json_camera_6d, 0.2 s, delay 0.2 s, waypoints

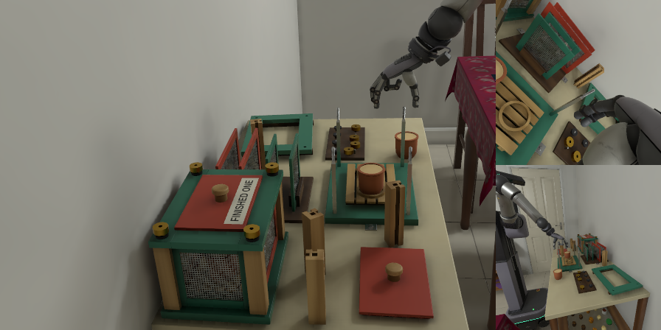R 336 -141 1306, 9 89 44, -96 -4 27, 72, tips 13 -3 104, 20 81 105, 5 81 105, -8 34 55. Base. Camera 661, -9 -89 -44
{"arm": {"position": [0.336, -0.141, 1.306], "rotation": [-0.260, 0.451, -0.854, -0.961, -0.035, 0.274], "gripper": 0.072, "thumb": [0.013, -0.003, 0.104], "index": [0.020, 0.081, 0.105], "middle": [0.005, 0.081, 0.105], "ring": [-0.008, 0.034, 0.055]}, "base": [0.000, 0.000, 0.000]}

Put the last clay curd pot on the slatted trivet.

{"arm": {"position": [0.356, -0.170, 1.324], "rotation": [-0.115, 0.455, -0.883, -0.990, 0.024, 0.141], "gripper": 0.071, "thumb": [0.013, -0.003, 0.104], "index": [0.020, 0.081, 0.105], "middle": [0.005, 0.081, 0.105], "ring": [-0.008, 0.034, 0.056]}, "base": [0.000, 0.000, 0.000]}
